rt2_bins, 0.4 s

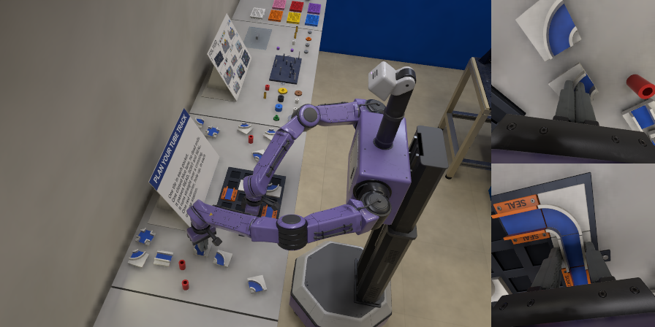R 469 166 35, 0 -1 -100, 1 100 -1, 40. L 630 323 30, 0 0 -100, 72 69 0, 6. Base. Camera 340 1167 1425, 11 -68 -73, -98 -20 3

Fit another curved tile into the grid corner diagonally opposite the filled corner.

0 125 104 154 128 128 134 206 116 110 156 129 127 153 255 128 128 128
